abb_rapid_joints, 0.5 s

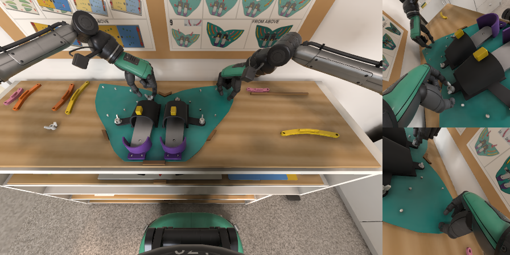R joints 91 54 -83 104 79 -53 6, 564 -127 31, 0 0 -100, 72 70 0, 10, tips 15 30 124, 15 65 125, 7 44 74, -10 40 66, -22 39 59. L joints 90 49 -76 85 112 -73 -59, 552 158 47, 0 1 -100, 0 100 1, 20, tips 15 -22 125, 15 -71 126, 6 -44 74, -10 -40 66, -21 -39 60. Torso joints 174. Base. Head 0 43. Camera 173 0 385, 57 0 -82, 0 -100 0
T_ROB_R: MoveAbsJ [91.1,54.1,-82.7,103.8,79.3,-52.8,6.4], vmax, fine, tool0;
T_ROB_R: g_MoveTo 9.5;
T_ROB_R: Set_thumb [15.2,29.7,124.3];
T_ROB_R: Set_index [15.2,64.6,125.1];
T_ROB_R: Set_middle [6.6,43.9,74.0];
T_ROB_R: Set_ring [-9.7,40.0,66.2];
T_ROB_R: Set_little [-21.6,39.4,59.0];
T_ROB_L: MoveAbsJ [89.9,49.2,-76.0,85.1,112.3,-73.3,-59.2], vmax, fine, tool0;
T_ROB_L: g_MoveTo 19.7;
T_ROB_L: Set_thumb [14.6,-22.4,124.9];
T_ROB_L: Set_index [15.0,-70.5,125.7];
T_ROB_L: Set_middle [6.4,-43.7,74.0];
T_ROB_L: Set_ring [-9.6,-39.9,66.2];
T_ROB_L: Set_little [-21.0,-38.9,59.5];
Set_torso [173.9];
Set_base [0.0,0.0,0.0];
Set_head [0.0,42.8];

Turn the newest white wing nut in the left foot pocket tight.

T_ROB_R: MoveAbsJ [91.0,54.1,-82.8,103.9,79.1,-52.6,6.4], vmax, fine, tool0;
T_ROB_R: g_MoveTo 10.8;
T_ROB_R: Set_thumb [14.2,28.5,123.9];
T_ROB_R: Set_index [14.6,65.1,125.4];
T_ROB_R: Set_middle [6.5,43.8,74.0];
T_ROB_R: Set_ring [-9.8,40.3,66.0];
T_ROB_R: Set_little [-21.4,39.4,59.1];
T_ROB_L: MoveAbsJ [89.5,50.8,-75.8,87.5,112.3,-73.0,-58.6], vmax, fine, tool0;
T_ROB_L: g_MoveTo 18.0;
T_ROB_L: Set_thumb [14.7,-21.7,124.9];
T_ROB_L: Set_index [15.7,-66.5,125.2];
T_ROB_L: Set_middle [6.3,-43.4,73.9];
T_ROB_L: Set_ring [-9.6,-39.8,66.2];
T_ROB_L: Set_little [-21.2,-39.4,59.1];
Set_base [-0.1,0.1,0.0];
Set_head [0.0,42.7];
